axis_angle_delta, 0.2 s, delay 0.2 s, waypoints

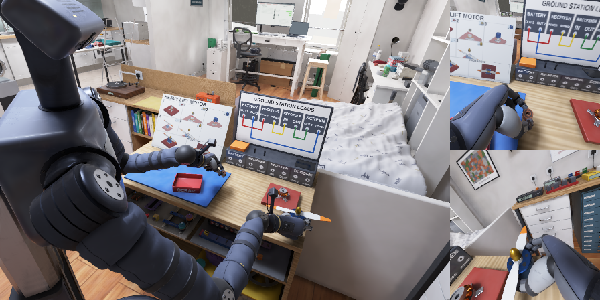R 697 -105 33, 67 52 -53, 61 -79 0, 50, tips 15 12 124, 24 78 125, 6 78 125, -10 43 56, -22 41 51. L 521 183 99, 57 -30 -76, -43 -90 4, 8, tips 15 -31 124, 16 -64 125, 6 -45 63, -10 -42 57, -22 -42 51. Camera 132 -578 712, 40 77 -51, 90 -43 5

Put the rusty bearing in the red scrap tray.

right position: 0.0 0.0 0.1; rotation: 0.96 -0.29 0.01 0.1; gripper: 3.6; thumb: 0.1 2.0 -0.3; index: -0.1 -1.0 -0.2; middle: 0.0 -1.1 -0.3; ring: 0.1 -0.1 0.0; little: 0.1 0.0 0.0
left position: -4.1 2.8 -0.6; rotation: 0.20 0.32 0.93 8.1; gripper: 0.0; thumb: 0.1 -1.0 -0.2; index: 0.2 1.1 -0.3; middle: 0.0 0.0 0.0; ring: 0.0 0.1 0.2; little: 0.1 0.1 0.1
